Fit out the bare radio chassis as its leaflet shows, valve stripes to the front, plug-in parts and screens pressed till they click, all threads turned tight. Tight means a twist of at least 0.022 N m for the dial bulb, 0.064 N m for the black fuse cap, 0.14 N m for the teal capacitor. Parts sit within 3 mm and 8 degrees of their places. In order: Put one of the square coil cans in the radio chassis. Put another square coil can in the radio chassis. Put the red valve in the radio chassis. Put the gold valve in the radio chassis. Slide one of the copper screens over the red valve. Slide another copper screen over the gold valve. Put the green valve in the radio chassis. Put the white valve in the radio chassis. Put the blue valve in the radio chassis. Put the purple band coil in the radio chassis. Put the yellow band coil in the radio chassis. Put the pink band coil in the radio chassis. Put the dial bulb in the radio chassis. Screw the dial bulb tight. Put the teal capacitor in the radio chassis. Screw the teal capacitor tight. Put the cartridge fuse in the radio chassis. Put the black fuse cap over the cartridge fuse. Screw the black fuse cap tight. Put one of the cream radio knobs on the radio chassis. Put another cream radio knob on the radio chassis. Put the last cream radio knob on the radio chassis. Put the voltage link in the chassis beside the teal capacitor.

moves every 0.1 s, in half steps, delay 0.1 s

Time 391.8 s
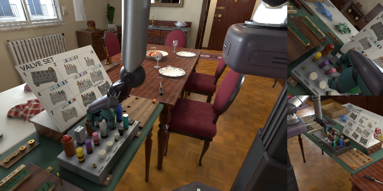C528 R466597360499600499402499520021t515522624i515572625m506543574r490540566l478539559e501459361

R490486643481568507500
R491494646483570510500
R492498644485572512500
R492498644487572513500
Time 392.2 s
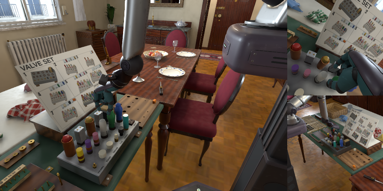C528 R463594383493599490417499556021t515522624i515572625m506543574r490540566l478539559e503456376

R492498644487572513500
R492500644488572514500
R493504643490572515500
R495514639493570517500
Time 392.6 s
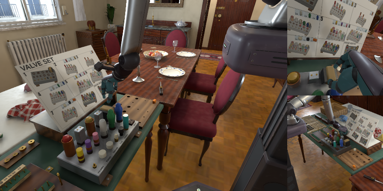C528 R461594407481597488446500584021t515522624i515572625m506543574r490540566l478539559e505458386

R494528634495568518500
R495556618497556515500
R495586593498540511500
R497612561498522506500
